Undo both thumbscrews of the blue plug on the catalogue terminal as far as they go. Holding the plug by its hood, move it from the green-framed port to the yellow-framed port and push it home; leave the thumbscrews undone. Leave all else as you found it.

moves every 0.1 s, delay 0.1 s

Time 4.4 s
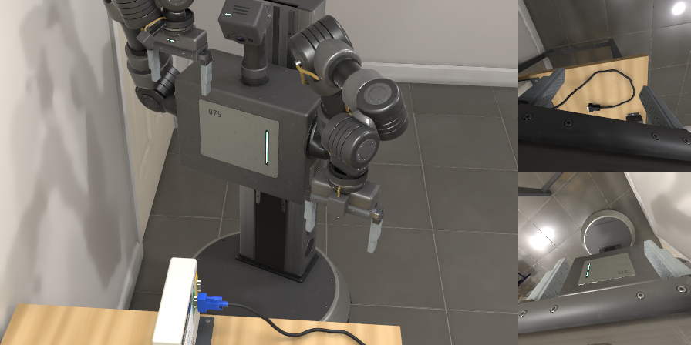C538 R460707588500600500411500545110e423667639 L538736504500600500589500455110e530674569

hold
B498500496
B494500485
B489500470
L499499502 B484501456
L498499502 B480501445
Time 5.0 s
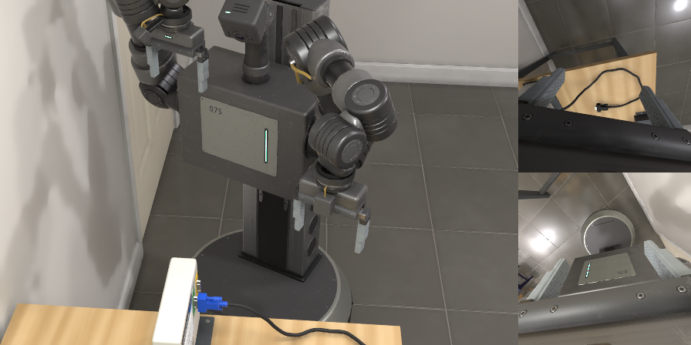C538 R457707596500600500415500552110e424667649 L528736506500600500585500448110e525674571

R499500502 L498499501 B476501436
B474502430
B473502427
B473502429
L500500500 B474502434
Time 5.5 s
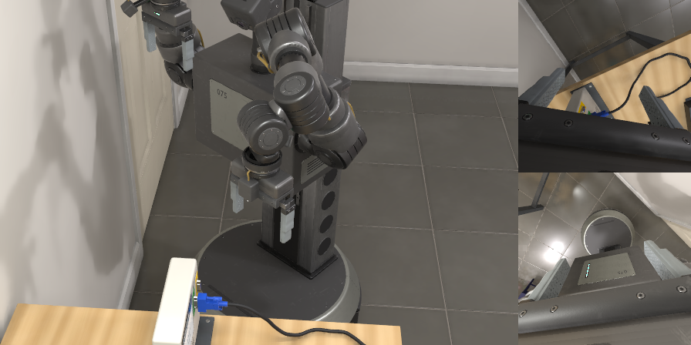C538 R451707622500600500431500573110e433667682 L496735516500600500569500428110e511674580

B477501439
B481501450
B486501462
R500500498 L501501498 B491500475
B496500490
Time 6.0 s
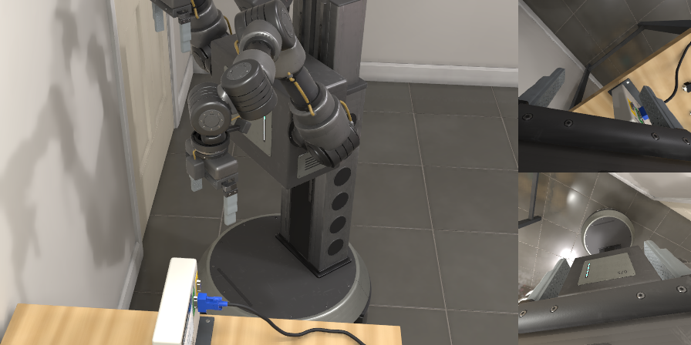C538 R452706639500600500445500583110e444667702 L478735528500600500556500417110e503674588

R500500498 L501501498
hold
hold
L500499501
hold
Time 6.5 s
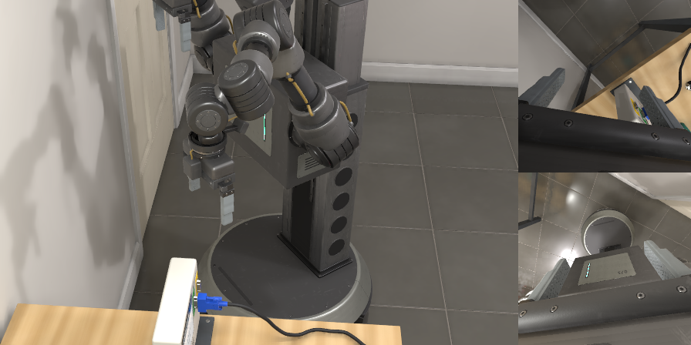C538 R452706639500600500445500583110e444667702 L478736528500600500555500417110e503674588

hold
hold
L501501498501496503496
L502502497501492506490
L504503495502489509500
L504504494502487511494
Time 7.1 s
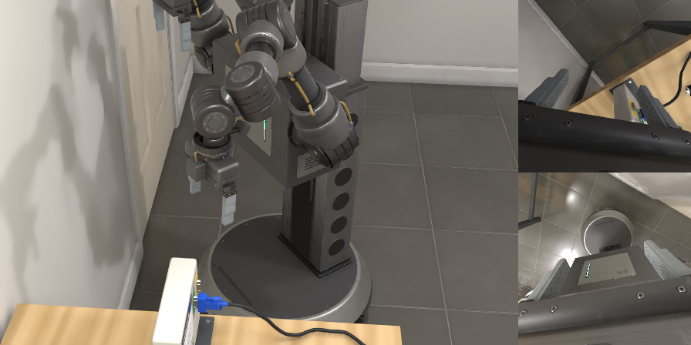C538 R452706639500600500445500583110e444667702 L479737526492600501563506423100e505673587

L504504492503486512500
L504504492503486512494
L505504492502486511500
L504504493502485511494
L504503493503485512500
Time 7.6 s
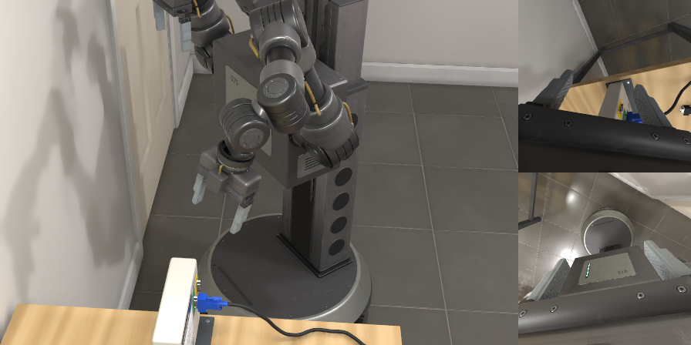C538 R452706639500600500445500583110e444667702 L481739522471596501578525443082e511671585

L504503492503486512493
L504504491503486511500e515496497
L504504491502486511494
L504503492502485512500
L505503491502485512494e502501496
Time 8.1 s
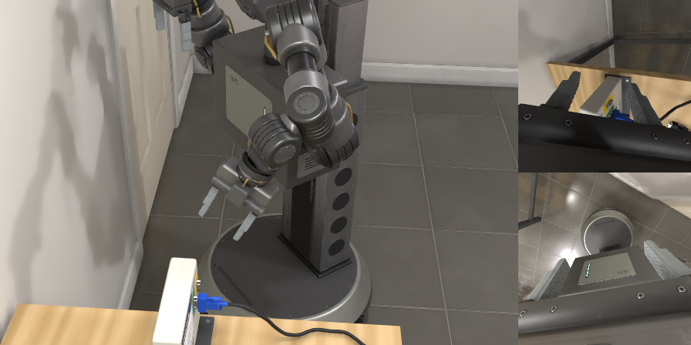C538 R452706639500600500445500583110e444667702 L483741517451587495583545467069e519669583

L504503491503486512500e500502495
L504504490503486511494e505500495
L504504490503486511500
L505503491502485512494
L505503491502485512500
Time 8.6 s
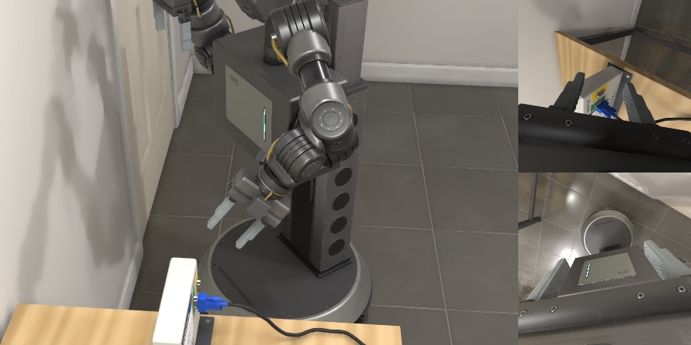C538 R452706639500600500445500583110e444667702 L485743512436575484576564491051e522669581

L504504490503486511494
L504504489503486511500e499503492
L504504489502486512493e495504492
L504504490502485512500e500503493
L504504490503485511500
